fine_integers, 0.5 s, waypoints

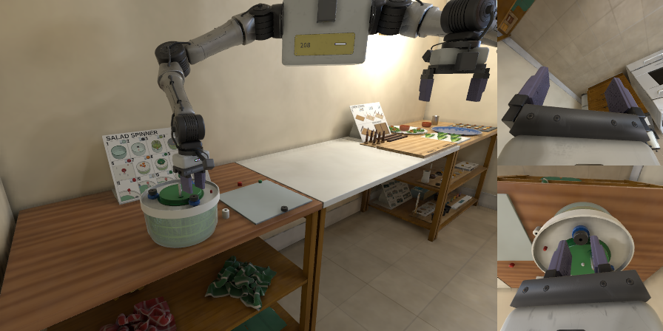R 487 -376 190, 0 -1 -100, 85 -53 1, 34. L 445 270 445, 0 0 -100, 0 100 0, 94. Base. Camera 1170 -83 498, -93 -17 -32, -18 98 -1
48657,-37597,19001,27369,15272,11,3382,44513,26983,44534,7,-31414,10,9400,0,0,0

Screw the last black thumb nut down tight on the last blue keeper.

48606,-37546,19407,27377,15288,-5,3382,44490,27007,44517,7,-31413,4,9400,-15,16,0
